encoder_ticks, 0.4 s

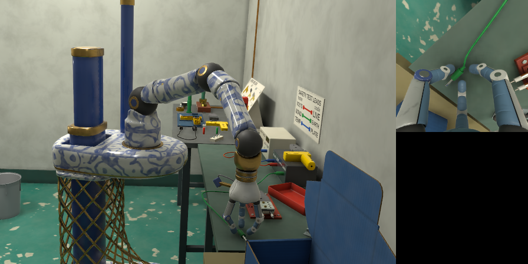R joints 25 63 -36 69 38 60 -100, 483 -404 22, 0 1 -100, 81 59 1, 33, tips 0 -24 147, 21 12 147, -21 12 147. Torso joints 527. Base. Camera 518 -1493 573, -16 96 -25, 98 17 5
2333,2765,1643,2829,2475,2730,905,33,0,-24,147,21,12,147,-21,12,147,527,0,0,2048

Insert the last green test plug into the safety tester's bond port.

2329,2777,1636,2830,2489,2723,898,15,0,-15,147,13,7,147,-13,8,147,527,0,0,2048
